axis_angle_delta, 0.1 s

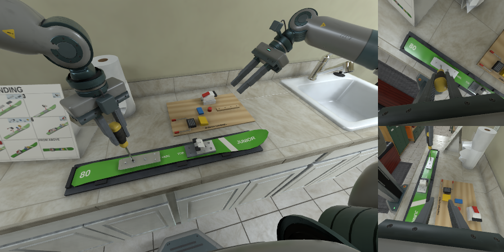R 576 -329 229, 0 66 -75, 100 -1 0, 44. L 451 122 189, 0 0 -100, 67 -74 0, 29. Base. Head -14 46. Camera 132 -21 524, 67 -16 -72, -23 -97 0

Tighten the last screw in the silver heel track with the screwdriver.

right position: 0.0 0.0 0.0
left position: 0.0 0.1 -0.3; rotation: 0.00 0.00 -1.00 34.5; gripper: 0.0
base: 0.0 0.0 0.0
head: 0.1 -0.2
